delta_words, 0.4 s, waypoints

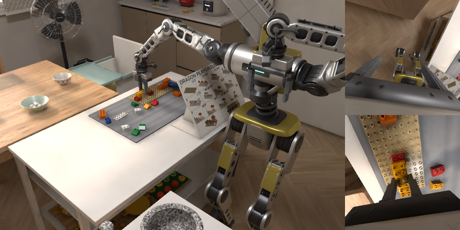R -181 867 1703, 0 100 0, 74 0 -67, 30. L 291 478 920, 0 100 0, -75 0 66, 110. Base. Camera 924, -1 52 85, 100 1 0

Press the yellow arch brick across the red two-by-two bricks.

R right 1 down 4 tipaway 0 close 30 L right 0 B500500500
